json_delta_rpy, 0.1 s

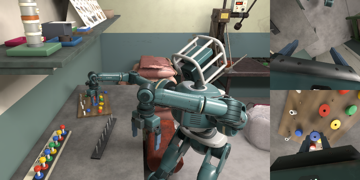R 268 -667 62, -1 -1 -100, -97 -23 1, 34. L 492 43 232, 0 0 -100, 0 100 0, 110. Base. Camera 1004 509 752, -64 -66 -40, -72 70 0

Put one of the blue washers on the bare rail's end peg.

{"right": {"position": {"x": 0.7, "y": 21.6, "z": 3.6}, "rotation": {"roll": 0.0, "pitch": 0.1, "yaw": 1.8}, "grip": 0.26}}
